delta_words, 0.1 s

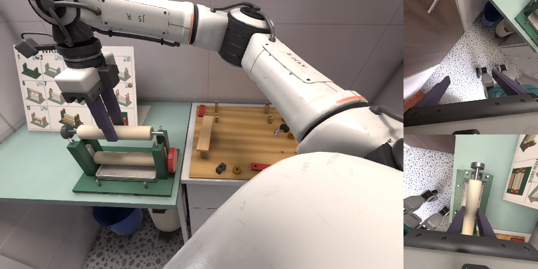R -213 292 339, 0 100 0, 4 0 100, 35. L -388 158 -116, 0 100 0, 67 0 74, 128. Base. Head -48 42. Camera 1334, 0 67 74, 100 0 0

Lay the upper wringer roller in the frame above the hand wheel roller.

R down 7 tipaway 0 close 10 L right 0 B500500500
